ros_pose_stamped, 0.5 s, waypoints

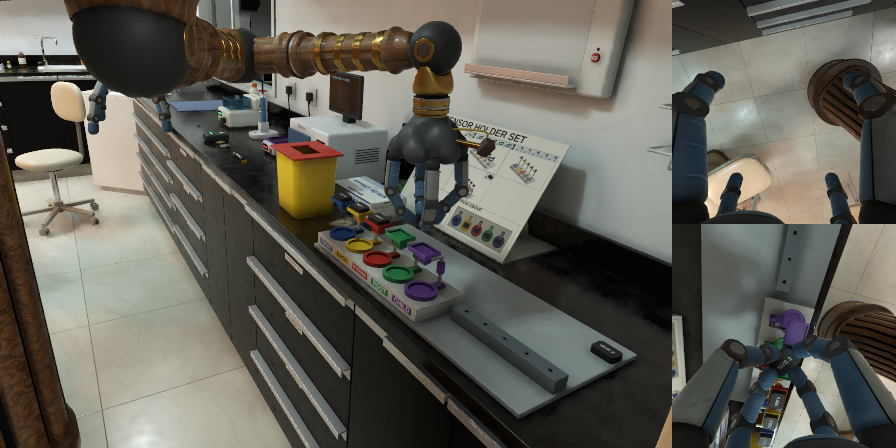R 466 -486 186, 2 -4 -100, -42 91 -4, 24, tips 0 -21 178, 29 0 178, 0 22 178, -27 0 179. L 508 267 263, 0 0 -100, 0 -100 0, 195, tips 0 110 179, 110 0 179, 0 -110 179, -110 0 179. Base. Camera -336 -696 506, 83 40 -39, 45 -89 4
right_pose: {position: {x: 0.4663, y: -0.4859, z: 0.1862}, orientation: {x: -0.214, y: 0.977, z: -0.020, w: 0.008}}
right_gripper: {position: 0.0238}
right_thumb: {thumb_x: 0.0000, thumb_y: -0.0214, thumb_z: 0.1782}
right_index: {index_x: 0.0286, index_y: 0.0002, index_z: 0.1783}
right_middle: {middle_x: -0.0002, middle_y: 0.0220, middle_z: 0.1784}
right_ring: {ring_x: -0.0266, ring_y: -0.0001, ring_z: 0.1785}
left_pose: {position: {x: 0.5076, y: 0.2667, z: 0.2631}, orientation: {x: -1.000, y: 0.000, z: 0.001, w: 0.000}}
left_gripper: {position: 0.1954}
left_thumb: {thumb_x: 0.0000, thumb_y: 0.1098, thumb_z: 0.1788}
left_index: {index_x: 0.1098, index_y: 0.0000, index_z: 0.1788}
left_middle: {middle_x: 0.0000, middle_y: -0.1098, middle_z: 0.1788}
left_ring: {ring_x: -0.1098, ring_y: 0.0000, ring_z: 0.1788}
base: {forward: 0.0000, left: 0.0000, turn_left: 0.000}

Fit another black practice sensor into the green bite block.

right_pose: {position: {x: 0.4762, y: -0.4183, z: 0.1857}, orientation: {x: -0.461, y: 0.887, z: -0.018, w: 0.013}}
right_gripper: {position: 0.0092}
right_thumb: {thumb_x: 0.0000, thumb_y: -0.0117, thumb_z: 0.1733}
right_index: {index_x: 0.0148, index_y: 0.0000, index_z: 0.1724}
right_middle: {middle_x: -0.0001, middle_y: 0.0081, middle_z: 0.1716}
right_ring: {ring_x: -0.0119, ring_y: -0.0001, ring_z: 0.1715}
left_pose: {position: {x: 0.5076, y: 0.2667, z: 0.2634}, orientation: {x: -1.000, y: 0.000, z: 0.001, w: 0.001}}
base: {forward: 0.0005, left: 0.0000, turn_left: 0.001}
